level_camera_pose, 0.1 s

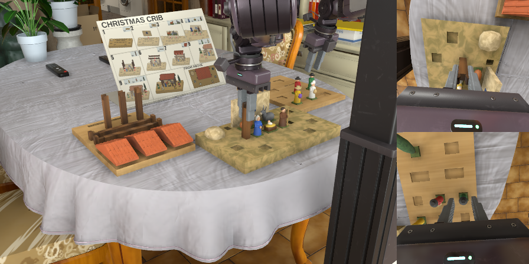R 381 389 1363, -15 97 21, 82 0 57, 35. L 111 387 947, 0 100 0, -58 0 82, 18. Base. Camera 1252, -1 42 91, 100 2 0
R595597591485597521582500557035 L528597487500600500442500582018 B500500500

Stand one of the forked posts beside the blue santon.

L528597487500600500443500582033
